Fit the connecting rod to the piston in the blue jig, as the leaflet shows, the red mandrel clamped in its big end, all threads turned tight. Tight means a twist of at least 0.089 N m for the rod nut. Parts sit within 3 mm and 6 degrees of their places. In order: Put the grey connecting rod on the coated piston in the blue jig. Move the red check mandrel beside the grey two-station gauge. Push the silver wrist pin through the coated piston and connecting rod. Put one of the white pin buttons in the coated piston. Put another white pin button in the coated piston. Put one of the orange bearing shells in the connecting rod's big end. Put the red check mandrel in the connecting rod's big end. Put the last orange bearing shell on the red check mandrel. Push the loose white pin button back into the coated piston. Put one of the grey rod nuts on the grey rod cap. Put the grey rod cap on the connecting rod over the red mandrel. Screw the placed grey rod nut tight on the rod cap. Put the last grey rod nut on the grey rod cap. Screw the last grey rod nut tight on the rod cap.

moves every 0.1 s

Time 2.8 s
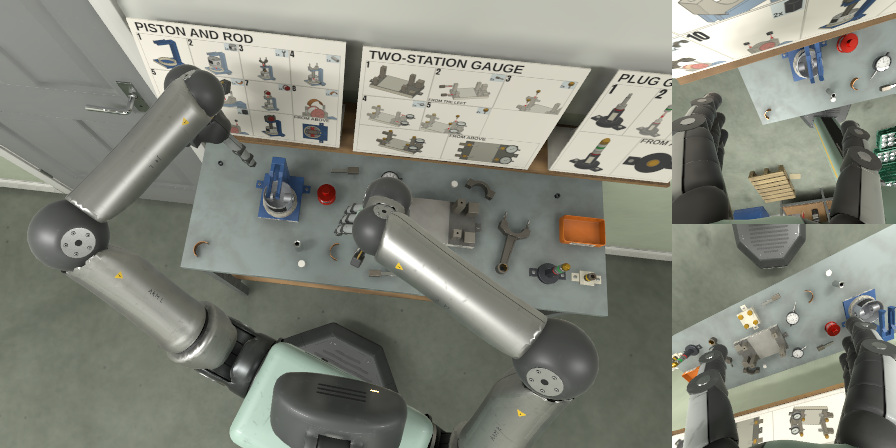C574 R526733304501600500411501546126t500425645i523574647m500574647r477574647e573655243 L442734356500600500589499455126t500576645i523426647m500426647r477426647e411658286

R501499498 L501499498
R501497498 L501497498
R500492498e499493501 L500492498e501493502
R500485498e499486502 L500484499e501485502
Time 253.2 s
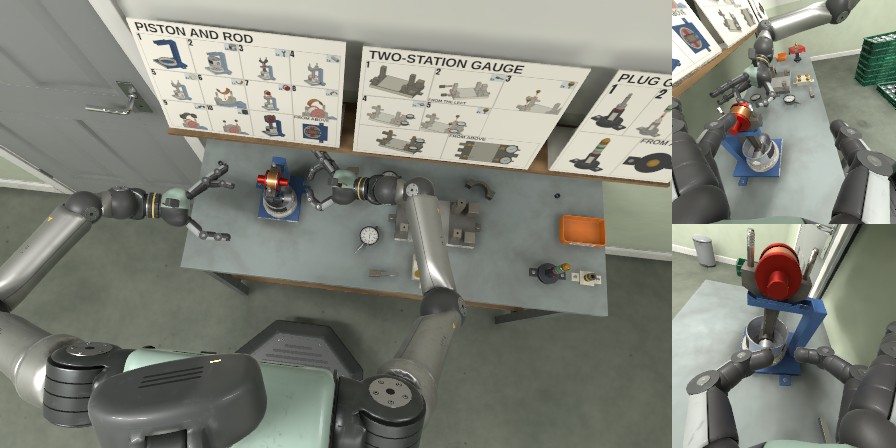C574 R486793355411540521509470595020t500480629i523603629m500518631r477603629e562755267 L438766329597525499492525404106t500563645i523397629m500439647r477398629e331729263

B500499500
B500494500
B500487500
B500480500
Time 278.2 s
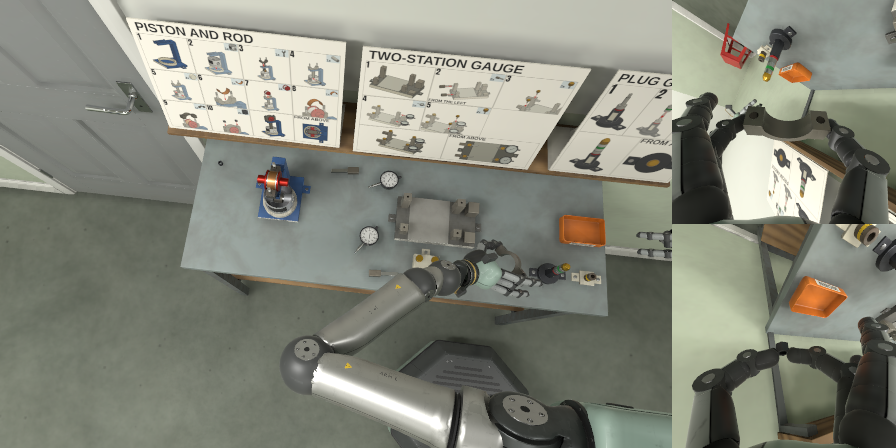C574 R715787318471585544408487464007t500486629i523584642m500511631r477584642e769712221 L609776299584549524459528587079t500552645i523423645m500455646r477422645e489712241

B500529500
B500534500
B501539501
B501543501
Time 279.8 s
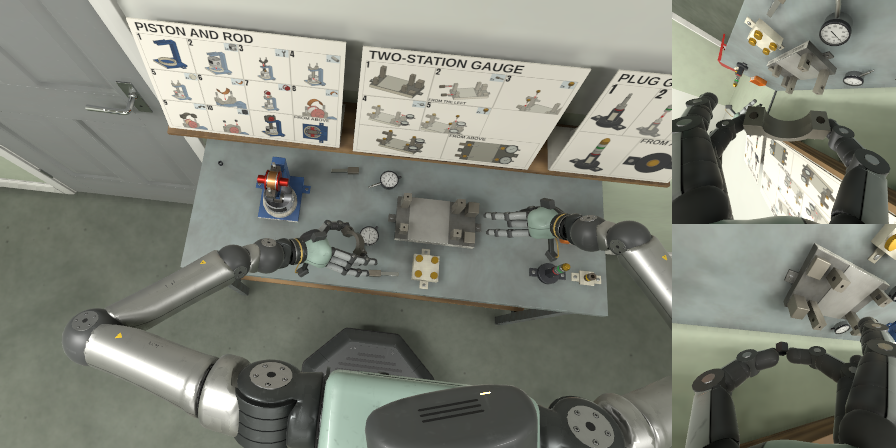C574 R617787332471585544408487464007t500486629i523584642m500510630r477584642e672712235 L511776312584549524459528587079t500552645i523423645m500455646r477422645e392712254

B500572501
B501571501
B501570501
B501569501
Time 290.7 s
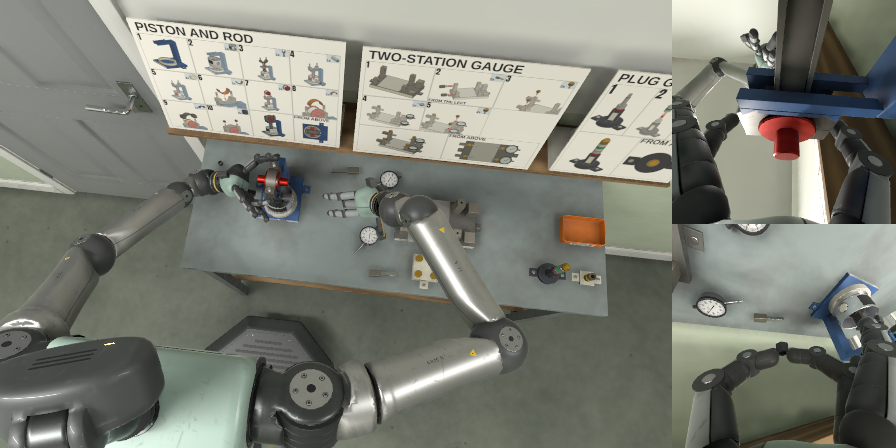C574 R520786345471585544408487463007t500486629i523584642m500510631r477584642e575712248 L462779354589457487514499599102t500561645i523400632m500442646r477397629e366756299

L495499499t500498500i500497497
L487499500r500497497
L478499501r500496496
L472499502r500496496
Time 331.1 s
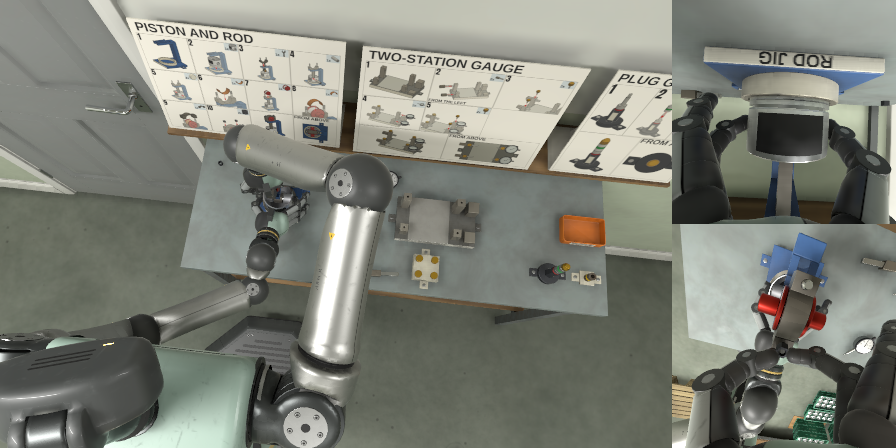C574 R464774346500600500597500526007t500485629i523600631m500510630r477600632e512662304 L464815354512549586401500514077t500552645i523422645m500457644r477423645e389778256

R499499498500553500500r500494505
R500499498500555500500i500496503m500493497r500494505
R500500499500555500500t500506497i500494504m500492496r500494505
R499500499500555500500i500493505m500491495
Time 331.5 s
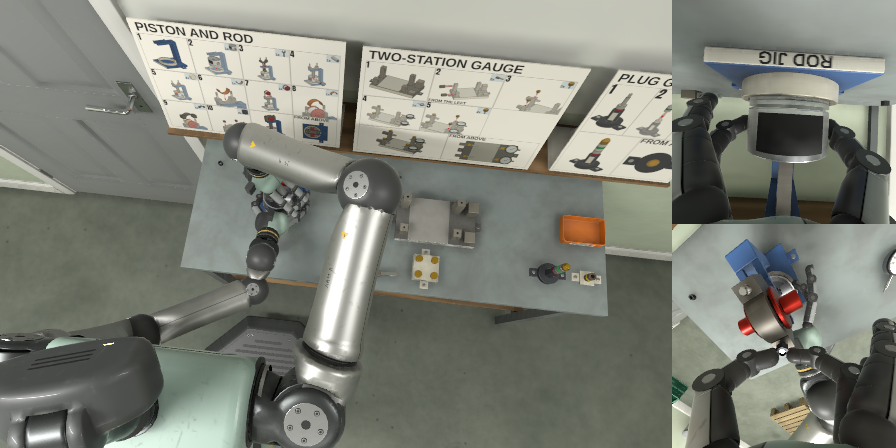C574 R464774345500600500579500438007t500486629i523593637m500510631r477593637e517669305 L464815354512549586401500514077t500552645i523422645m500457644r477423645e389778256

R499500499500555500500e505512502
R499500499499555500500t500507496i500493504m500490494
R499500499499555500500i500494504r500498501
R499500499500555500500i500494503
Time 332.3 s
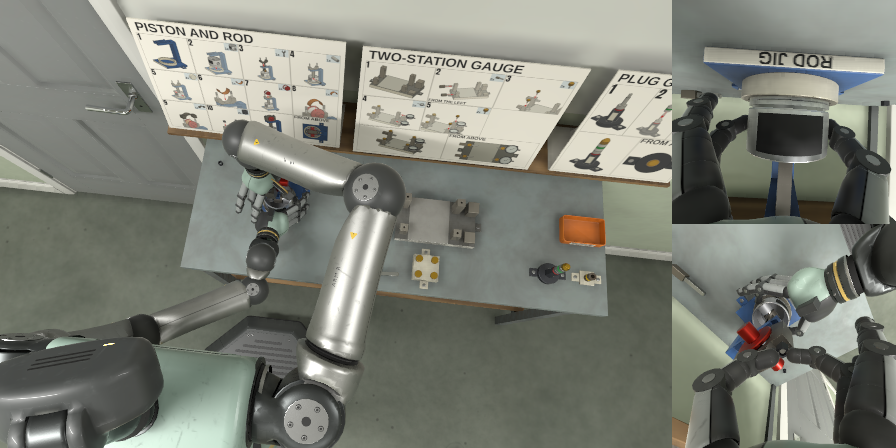C574 R463774345501600500431501428007t500486629i523581644m500510631r477586642e519675306 L464815354512549586401500514077t500552645i523422645m500457644r477423645e389778256

R499500499499556500500i500499500r500495503e498502501
R499500499500556501500i500499500e498502501
R500500499500555500500e500500500
R500500499500554501500i500498501r500499500e500500500
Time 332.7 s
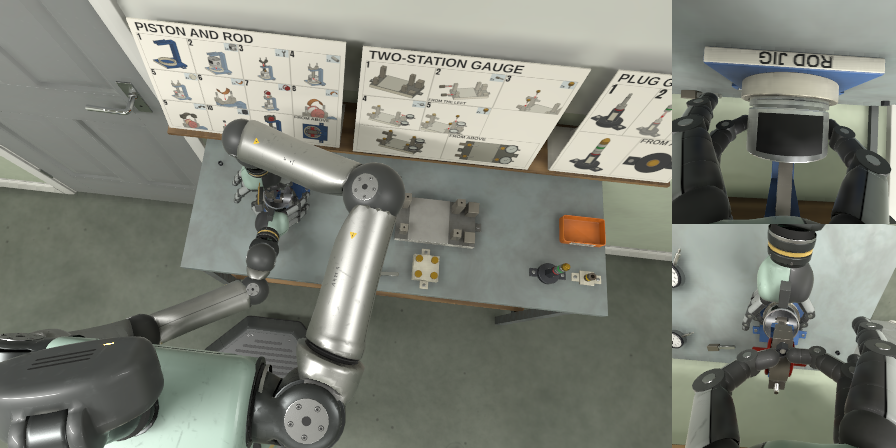C574 R463775346500600500400500503007t500486629i523579645m500510631r477582644e519676307 L464815354512549586401500514077t500552645i523422645m500457644r477423645e389778256

R500500499500556500500e499503501
R500500499499553500500e498501501
R500500499499535501500r500498501
R499500499500512500500
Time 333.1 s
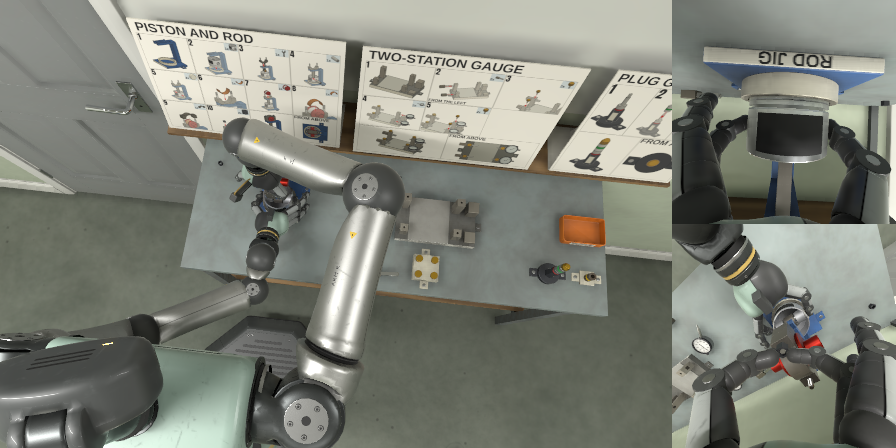C574 R463775346500600500421500561007t500486629i523578645m500510631r477581644e519676307 L464815354512549586401500514077t500552645i523422645m500457644r477423645e389777256

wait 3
Rt500505497m500492496r500499500
Rt500502499m500497499r500499500
Rt500499500m500501500r500501500
Rr500501500
Rt500498500m500502500
hold
Rt500496500m500503500
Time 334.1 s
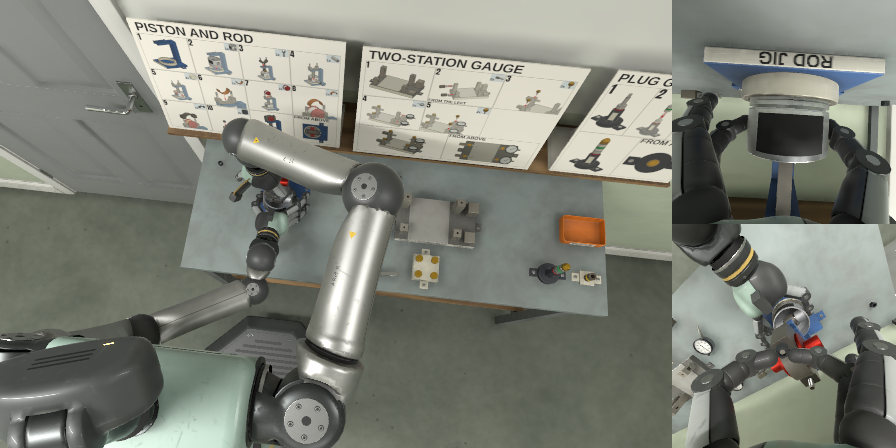C574 R463775346501600500420501561010t500484629i523578645m500512631r477580645e519676307 L464815354512549586401500514077t500552645i523422645m500457644r477423645e389778256

Rt500498500i500503499m500503500r500503498
Rt500499500i500514492r500512493
Ri500518489r500514492
Rt500501500i500517489r500513491
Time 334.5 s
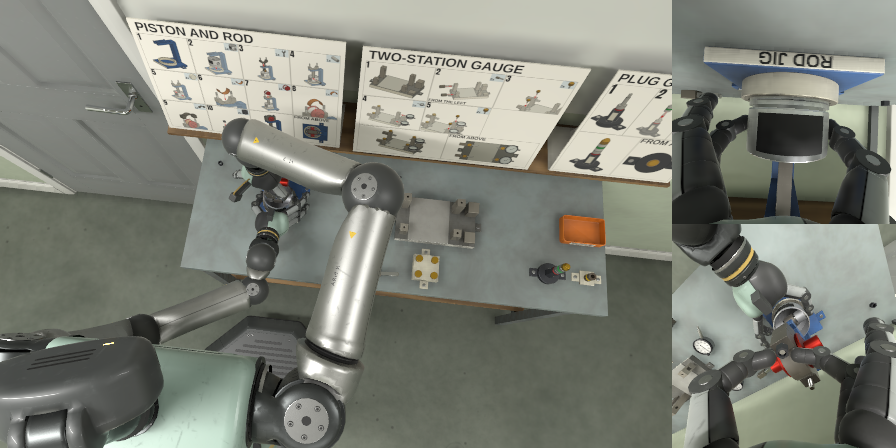C574 R463775346501600500420501560014t500483629i523588640m500514631r477589640e519676307 L464815354512549586401500514077t500552645i523422645m500457644r477423645e389778256

Ri500513491r500511492
R500499499500497500500i500508494r500505496
R500499498501479500500r500506495e498493499
R499499498501460500500i500502498
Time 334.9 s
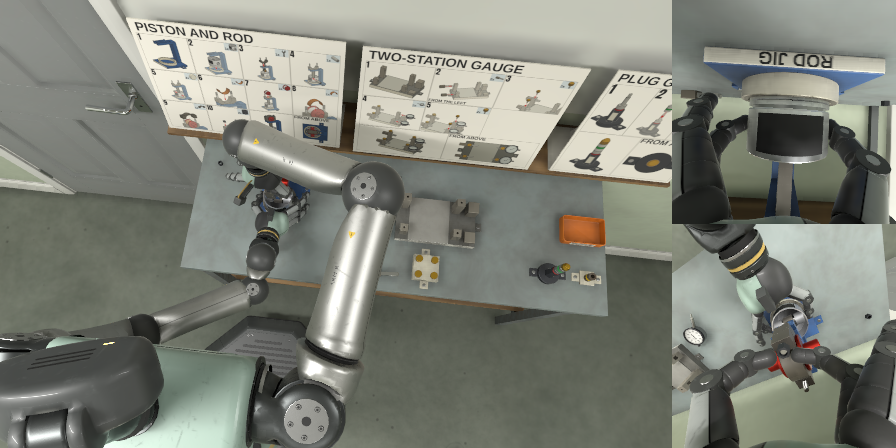C574 R463775346501600500413500549014t500483629i523601631m500515631r477598633e519675307 L464815354512549586401500514077t500552645i523422645m500457644r477423645e389778256

R498498498500452500500r500505496
R499499498500450500500e493488499
R499499498501449500500i500503498
R499499499501450500500
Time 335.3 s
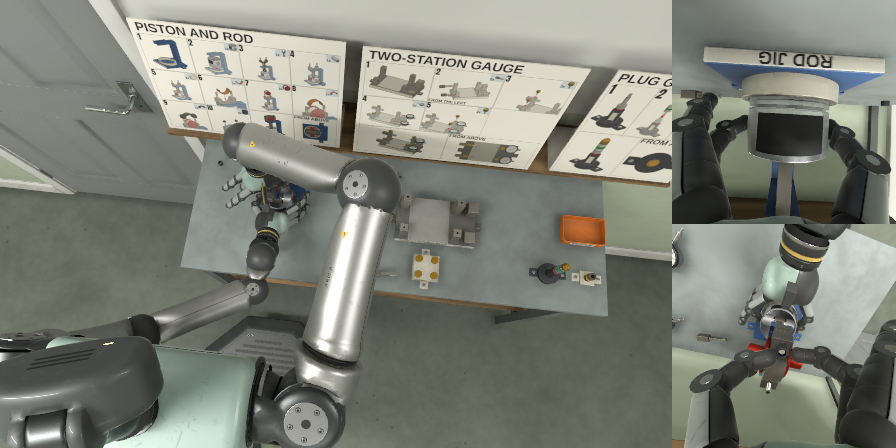C574 R463775346500600500403500477014t500483629i523600631m500515631r477602630e517669306 L464815354512549586401500514077t500552645i523422645m500457644r477423645e389778256

R500499498500450499500i500502498
R500499499500450499500e490487498
R500499498501450500500
R500499498501449500500
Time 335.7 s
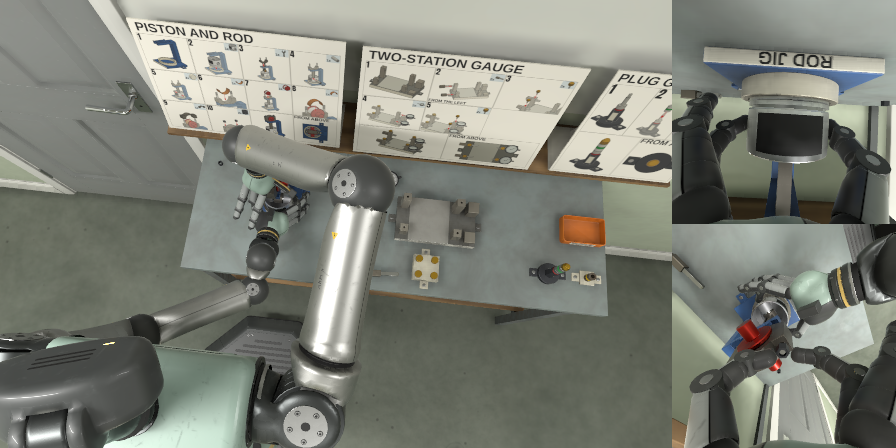C574 R463775345500600500453500412014t500483629i523603629m500515631r477601630e513664305 L464815354512549586401500514077t500552645i523422645m500457644r477423645e389778256

R500499498500450500500e495495500
R500499499500450500500
R500499499501450500500e499502501
R500499499501449500500e500503501
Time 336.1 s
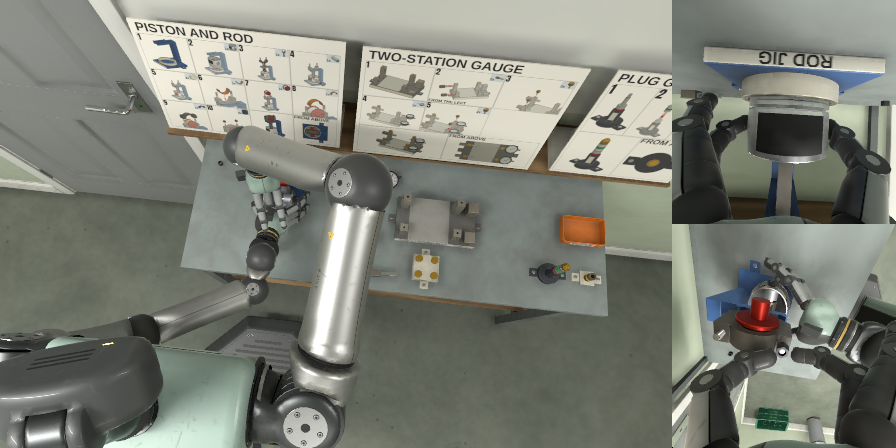C574 R464775345500600500528500404014t500483629i523603629m500515631r477601630e512662304 L464815354512549586401500514077t500552645i523422645m500457644r477423645e389777256

R500499499500450500500e500503501
R500499500501451499500e498501501
R500500499501449499500e499502501
R500499499500449500500e500503501
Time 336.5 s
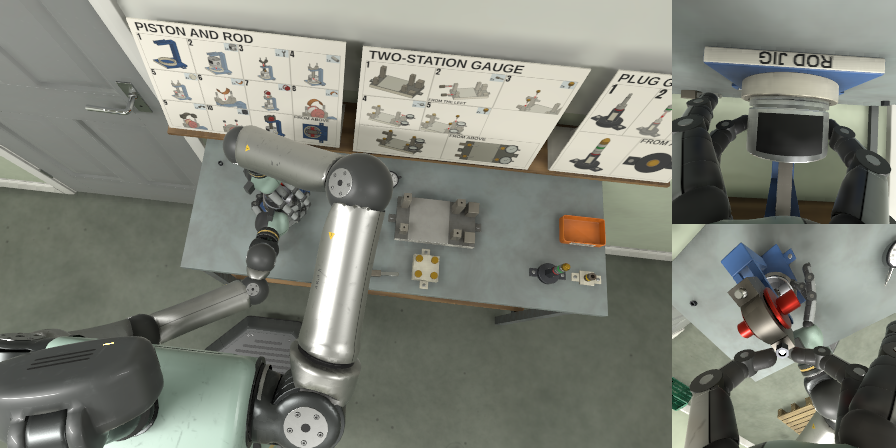C574 R464775345501600500586500450014t500483629i523603629m500515631r477601630e512662304 L464815354512549586401500514077t500552645i523422645m500457644r477423645e389777256

R500499499500450500500e499502501
R500499500501450500500e499502501
R499499500501450500500
R499499499500454500500e497499500
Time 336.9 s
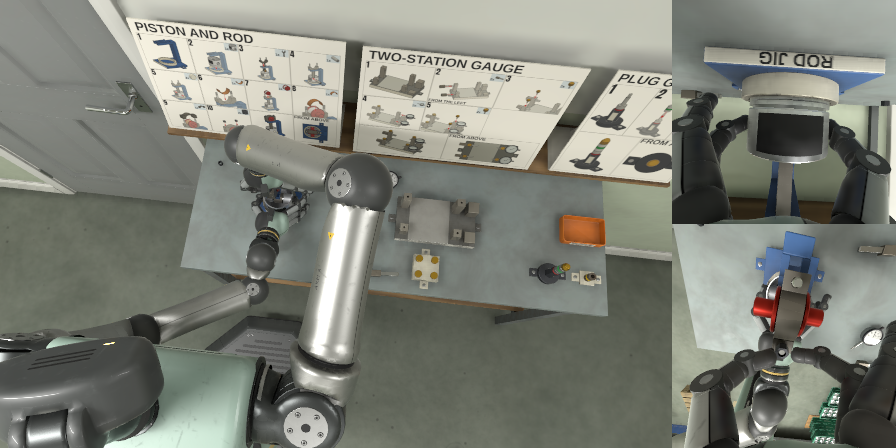C574 R464775346500600500597500522014t500483629i523603629m500515631r477601630e512662304 L464815354512549586401500514077t500552645i523422645m500457644r477423645e389778256

R499499499500471500500
R500499499500490500500
R500499499
hold
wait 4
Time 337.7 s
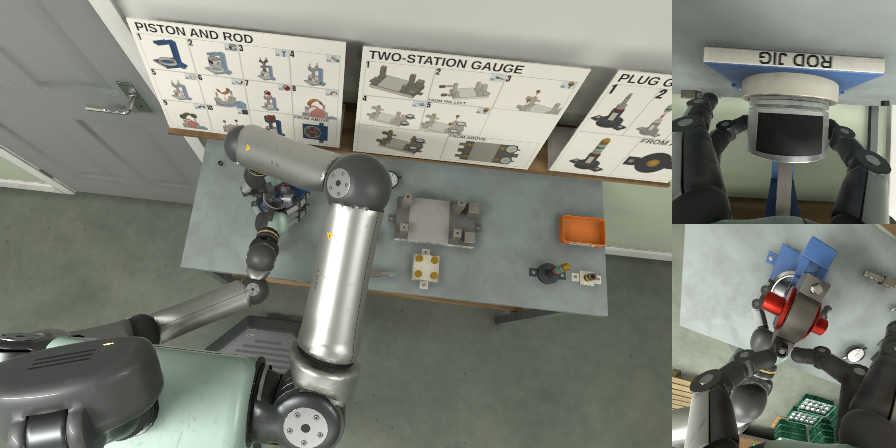C574 R464775346500600500592500538014t500483629i523603629m500515631r477601630e512661304 L464815354512549586401500514077t500552645i523422645m500457644r477423645e389778256

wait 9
Rt500501500m500499500
Rt500505500m500495500
R499499498
Rm500495500
Rt500499500
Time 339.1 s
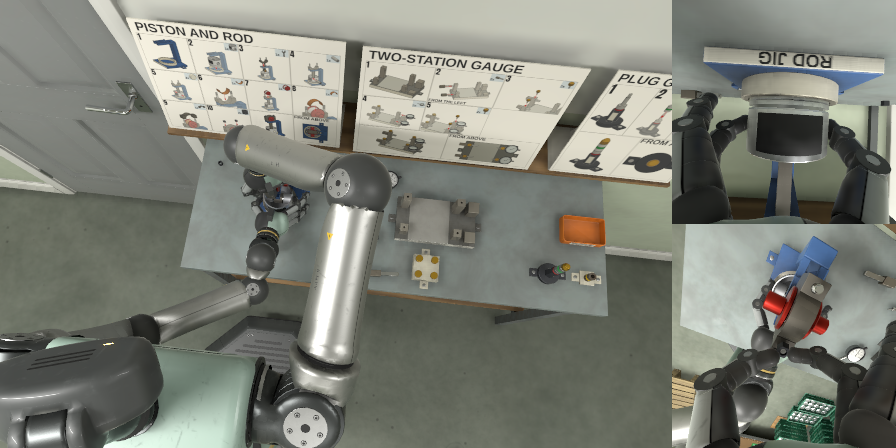C574 R464775346500600500592500538007t500486630i523603629m500511631r477601630e512661304 L464815354512549586401500514077t500552645i523422645m500457644r477423645e389778256

R500500499500504500500t500501498i500499501m500496497r500501499
R500500499500523500500t500502497i500495504m500494496r500498501
R499500498500544500500t500504498i500494505r500497502
R499500498500553500500i500494505r500497503
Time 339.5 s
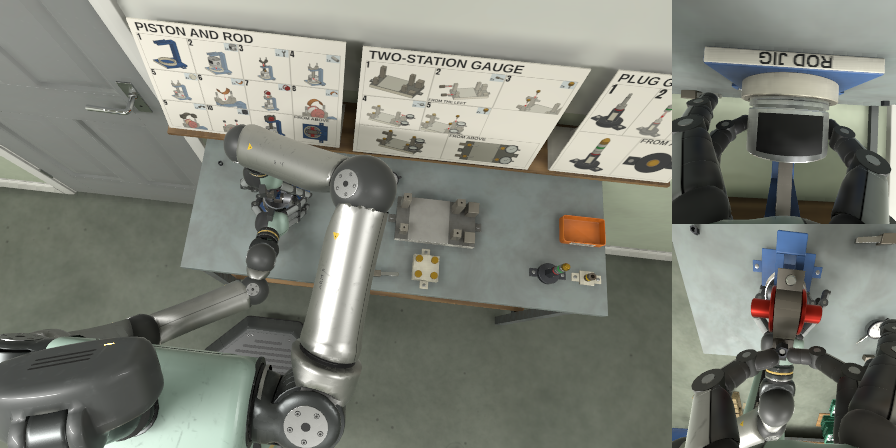C574 R464775346500600500600500505007t500485629i523599632m500510630r477597634e514664305 L464815354512549586401500514077t500552645i523422645m500457644r477423645e389778256

R499499498500555500500t500505498i500494505m500494497r500498501
R499499498500556500500i500494505m500493497r500499501
R499500499499556500500t500506497i500493505m500492496r500497502
R499500499499555500500i500495503m500491495r500494504
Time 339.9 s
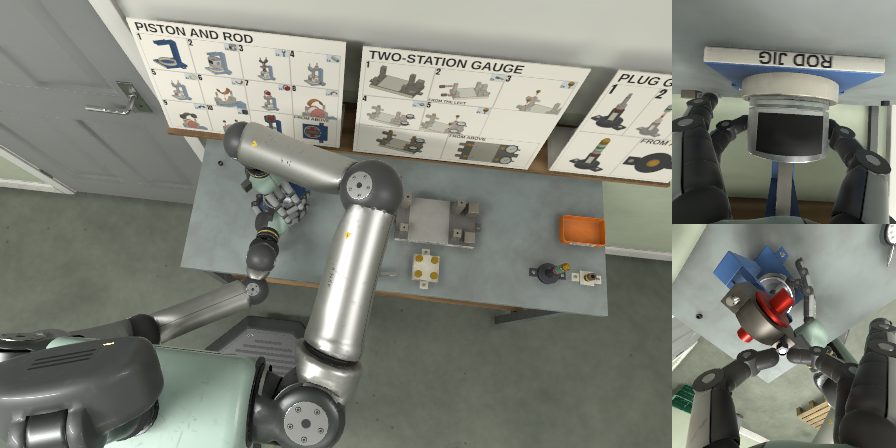C574 R464775345500600500563500422007t500486629i523591638m500510630r477594636e518671306 L464815354512549586401500514077t500552645i523422645m500457644r477423645e389778256

R499500499500556500500t500507496i500498502m500490495r500495503e504513502
R499500498500556500500i500496502r500494504
R499500499500555500500i500494503r500493504e502511502
R499500499499555500500e499502501
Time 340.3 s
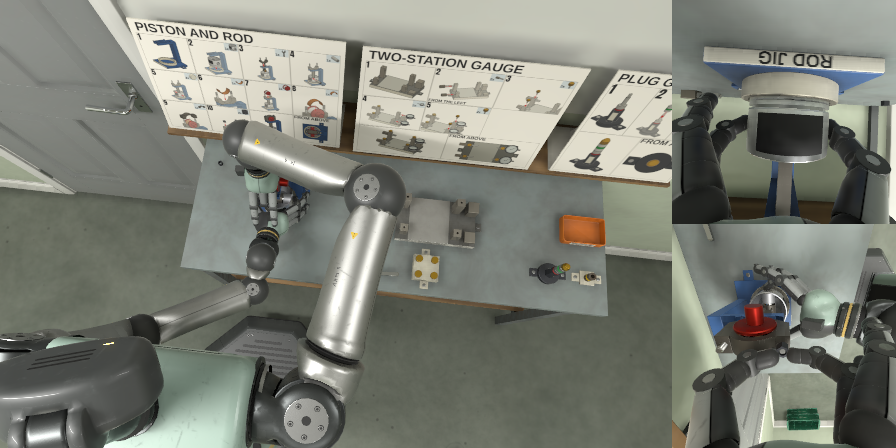C574 R463775345500600500484500401007t500486629i523585642m500510631r477586641e520676307 L464815354512549586401500514077t500552645i523422645m500457644r477423645e389778256

R500500499499555500500i500494503r500495503e497500501
R500500499500555500500i500494503r500495502e499499500
R499500499500556500500
R500500499500556501500e498502501
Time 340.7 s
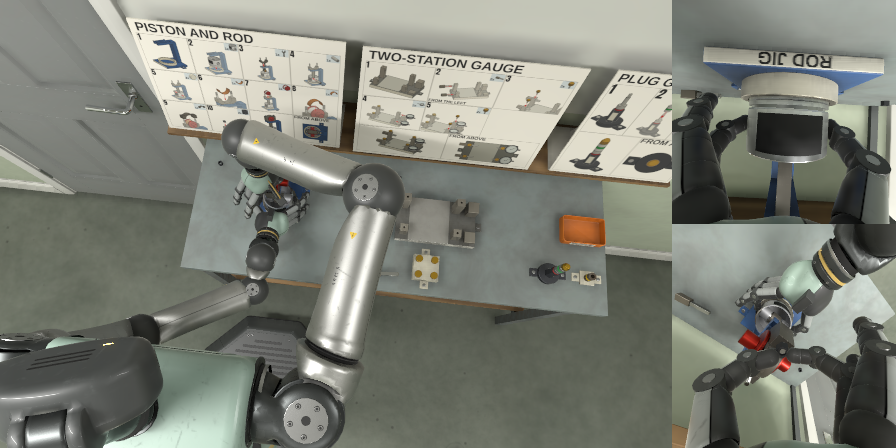C574 R463775346501600500416501446007t500486629i523579644m500510631r477580644e519676307 L464815354512549586401500514077t500552645i523422645m500457644r477423645e389778256

R500500499500555501500i500498501r500497501e500500500
R500500499500555500500e498497500
R500500499499555500500
R500500499499555500500e499502501
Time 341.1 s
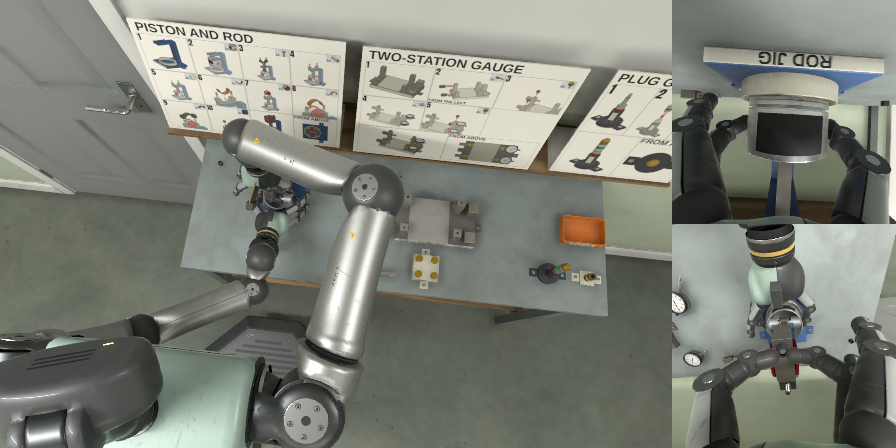C574 R463775346501600500401501516007t500486629i523578645m500510631r477578645e519676307 L464815354512549586401500514077t500552645i523422645m500457644r477423645e389778256

R500500499500551501500e499499500
R499500498500532500500
R499500498500511500500
hold
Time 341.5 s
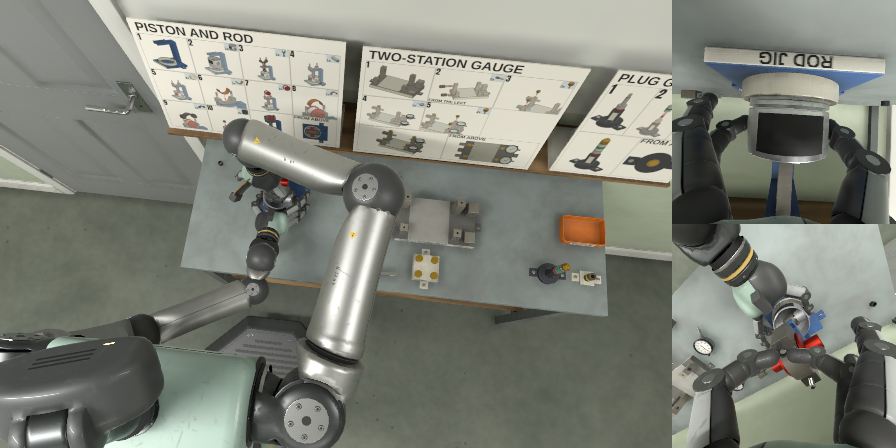C574 R463775346500600500421500561007t500486629i523578645m500511631r477578645e519676307 L464815354512549586401500514077t500552645i523422645m500457644r477423645e389778256

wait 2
Rt500505497m500493496
Rt500501499m500498499
Rt500499500m500501500
hold
Rt500498500m500501500
Rt500498500m500502500
Rt500497500m500504500
Rt500498500m500503500
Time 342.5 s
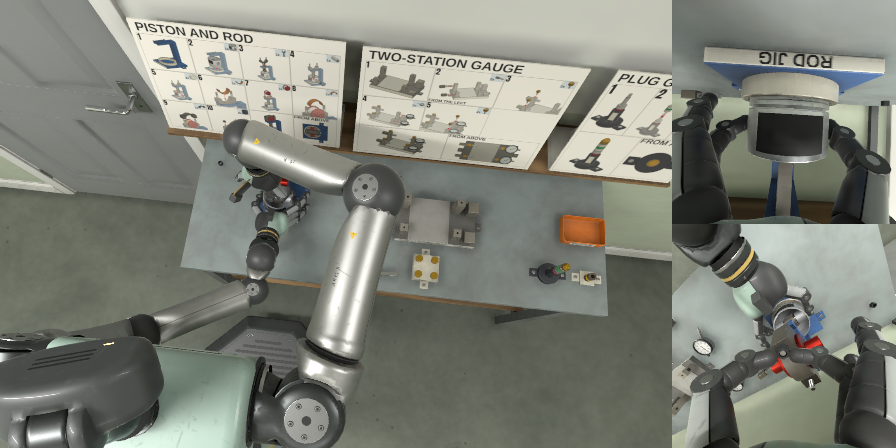C574 R463775346500600500421500561011t500484629i523578645m500513631r477578645e519676307 L464815354512549586401500514077t500552645i523422645m500457644r477423645e389778256

Rt500499500i500511494m500503500r500511495
Ri500514492m500501500r500517491
Ri500514492r500514492
Ri500513491r500512492
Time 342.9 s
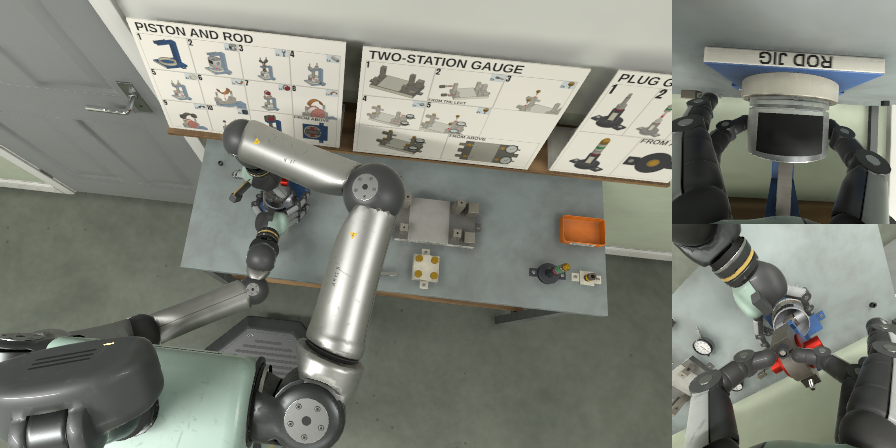C574 R463775346500600500421500561015t500483629i523592638m500515631r477593637e519676307 L464815354512549586401500514077t500552645i523422645m500457644r477423645e389778256

R500499499500494500500i500511492r500508493
R500499499500475500500i500509493r500508493
R499499498501457500500e495488499
R498499498501450500500r500504497
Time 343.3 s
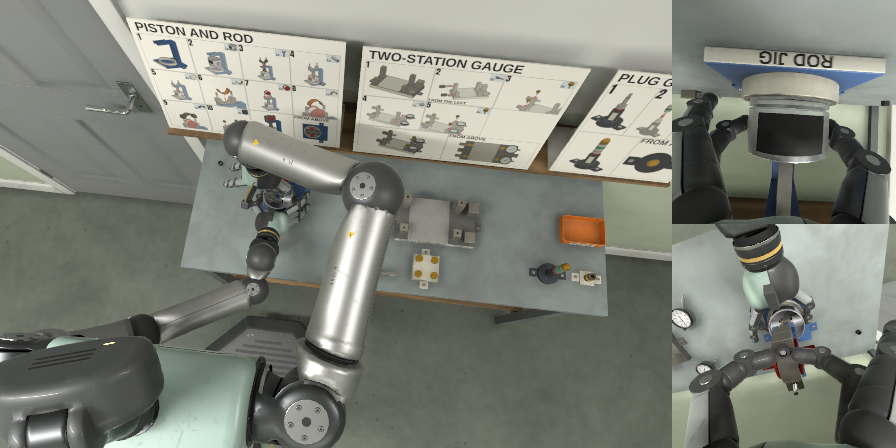C574 R463775346500600500402500520015t500483629i523601630m500515631r477601630e518674306 L464815354512549586401500514077t500552645i523422645m500457644r477423645e389778256

R499499498500450499500
R499499498500450499500i500501499
R499499498501450500500
R500499498501450500500e493487498
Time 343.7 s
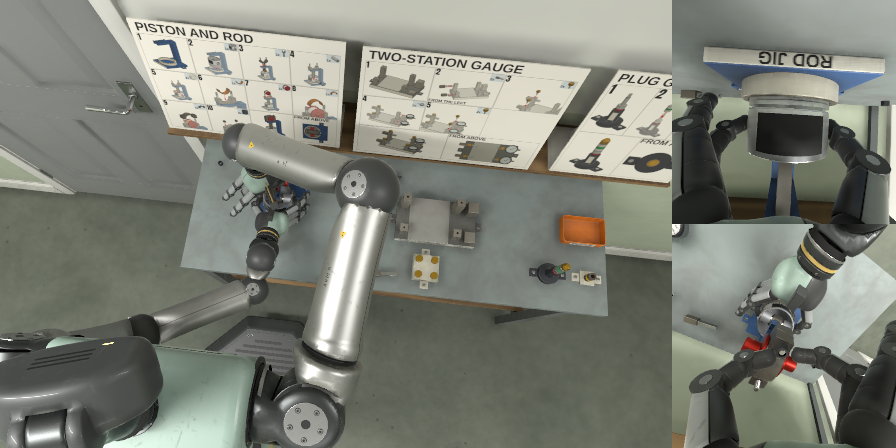C574 R463775345500600500415500448015t500483629i523602629m500515631r477603629e516669306 L464815354512549586401500514077t500552645i523422645m500457644r477423645e389778256

R500499498500450500500
R500499499500450500500
R500499498500450500500e490488498
R500499498501450500500e494493499
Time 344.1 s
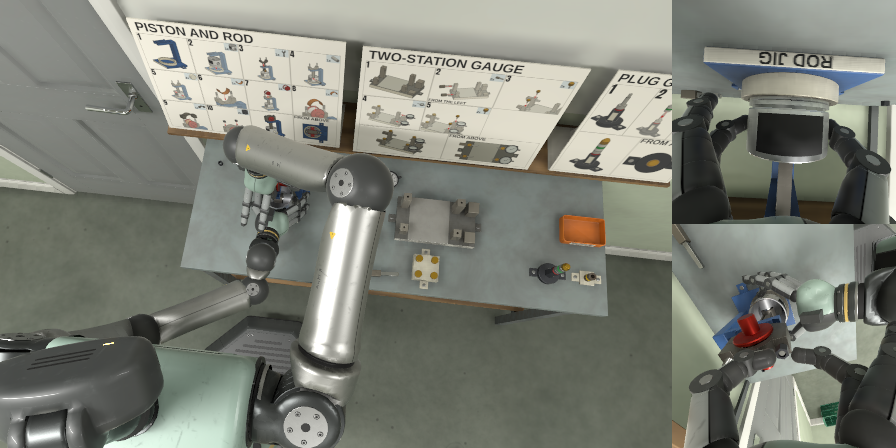C574 R464775345500600500466500406015t500483629i523602629m500515631r477603629e513663305 L464815354512549586401500514077t500552645i523422645m500457644r477423645e389778256

R500499499501450500500e498499500
R500500499501450500500e500504501
R500499499501450499500
R500499499500450499500e499502501
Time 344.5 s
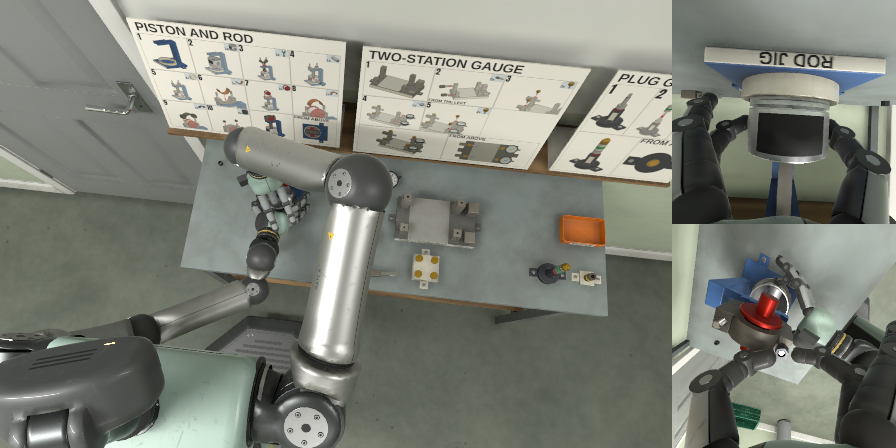C574 R464775345501600500548500412015t500483629i523603629m500515631r477603629e512662304 L464815354512549586401500514077t500552645i523422645m500457644r477423645e389778256

R500498499500450500500
R500499500500449500500e501502501
R500499500501450500500e501503501
R500500499501451500500e500503501
